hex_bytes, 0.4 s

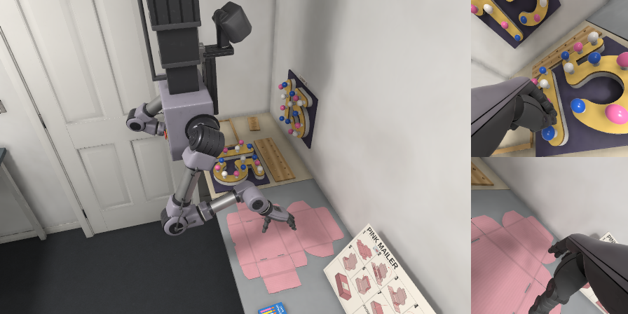R 157 1117 904, 4 99 -11, 94 0 33, 96, tips 15 -12 123, 26 105 124, 5 106 125, -16 106 122, -40 102 103. L -128 1167 1504, -11 99 3, -86 -8 -50, 0, tips 14 -41 125, 21 -51 125, 5 -50 125, -11 -40 64, -27 -38 58. Base. Camera 2082, -1 63 78, 100 2 0

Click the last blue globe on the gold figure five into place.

800800800800800800000800800800800800800800800800800800800800800800A147DF8158D58D17FFFFF8067DC7F97FA80E7FA80080B8048008007CF8008007E5800800800
